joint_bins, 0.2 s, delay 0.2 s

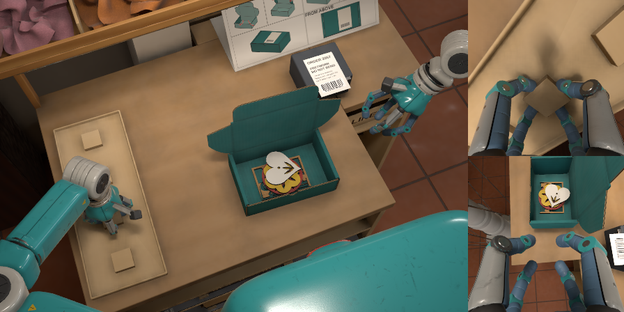R joints 66 82 -59 120 118 -61 95, 389 -218 193, 1 57 -82, 67 -62 -42, 40, tips 0 -27 124, 26 0 123, 0 27 123, -26 0 123. L joints 64 72 -78 99 -95 70 -138, 452 373 17, 1 0 -100, -100 -1 -1, 38, tips 0 27 123, 26 0 123, 0 -25 123, -27 0 123. Torso joints 466. Base. Camera -56 225 1168, 43 -13 -89, -33 -94 -2

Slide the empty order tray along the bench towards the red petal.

119 124 135 116 144 135 109 58 128 130 127 125 128 127 128 125 127 132 128 127 129 129 129 129 129 130 128 51 128 138 131 140 128 133 128 115 134 116 128 133 128 128 128 128
